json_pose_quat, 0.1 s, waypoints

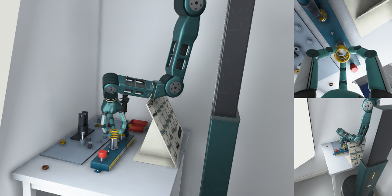R 337 106 113, -16 -5 -99, -52 85 4, 38, tips 0 -29 152, 22 13 152, -25 14 152. Base. Camera -53 1152 563, 23 -94 -25, -96 -25 8
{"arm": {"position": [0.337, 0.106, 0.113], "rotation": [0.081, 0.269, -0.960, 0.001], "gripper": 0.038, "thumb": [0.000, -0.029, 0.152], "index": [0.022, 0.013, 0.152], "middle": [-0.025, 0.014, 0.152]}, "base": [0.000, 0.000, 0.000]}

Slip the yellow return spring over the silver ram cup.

{"arm": {"position": [0.337, 0.108, 0.110], "rotation": [0.098, 0.267, -0.958, 0.028], "gripper": 0.023, "thumb": [0.000, -0.019, 0.149], "index": [0.013, 0.009, 0.149], "middle": [-0.011, 0.012, 0.148]}}
